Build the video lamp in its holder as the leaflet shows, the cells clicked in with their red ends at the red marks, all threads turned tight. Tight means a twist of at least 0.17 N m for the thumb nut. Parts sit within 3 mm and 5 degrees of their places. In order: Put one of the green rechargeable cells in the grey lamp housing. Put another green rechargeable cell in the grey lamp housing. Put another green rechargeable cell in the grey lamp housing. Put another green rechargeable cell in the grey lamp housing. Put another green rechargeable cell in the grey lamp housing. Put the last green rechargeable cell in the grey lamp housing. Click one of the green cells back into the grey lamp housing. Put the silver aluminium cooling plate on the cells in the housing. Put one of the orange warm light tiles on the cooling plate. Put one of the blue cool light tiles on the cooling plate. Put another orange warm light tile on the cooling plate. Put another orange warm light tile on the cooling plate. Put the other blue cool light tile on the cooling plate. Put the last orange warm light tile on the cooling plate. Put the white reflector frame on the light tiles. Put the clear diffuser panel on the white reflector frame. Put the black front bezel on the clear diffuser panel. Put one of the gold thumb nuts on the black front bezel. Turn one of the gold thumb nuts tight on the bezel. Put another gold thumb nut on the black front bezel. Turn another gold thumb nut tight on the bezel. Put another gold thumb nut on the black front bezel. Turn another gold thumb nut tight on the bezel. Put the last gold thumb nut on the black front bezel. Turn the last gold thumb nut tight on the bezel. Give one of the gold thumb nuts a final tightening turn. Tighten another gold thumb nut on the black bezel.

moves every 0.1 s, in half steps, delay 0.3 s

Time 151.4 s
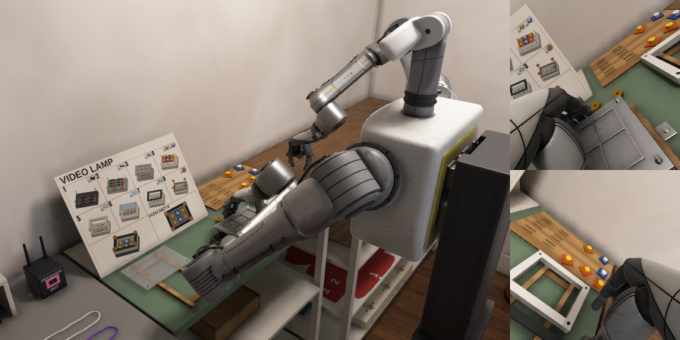C526 R541675614500600500423500564022t514524634i516578635m507547580r489544571e620564619 L496688547499600502578502438104t509511632i525383632m507384634r489383630e476666456

L501488498t496484502i500510503
Lt496484502
Lt496484502
Lt496484502
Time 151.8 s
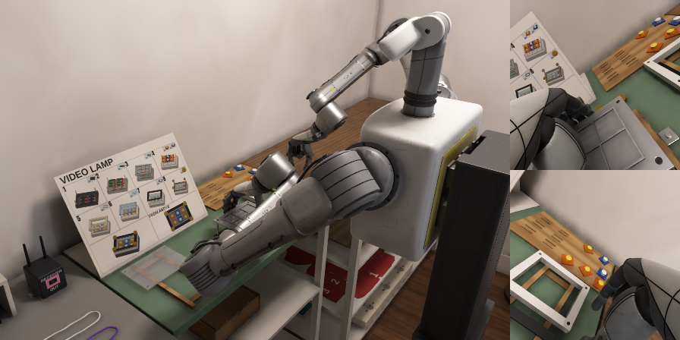C526 R541675614500600500423500564022t514524634i516578635m507547580r489544571e620564619 L496685547499600502578502438104t509511632i525383632m507384634r489383630e475664457

Lt496484502
L500498494t496484502
L498494490t496484502
L491490482t496484502
L478488458t496484502
L461488428t496484502e471490423
L444492398503500500500t496484502e466484382
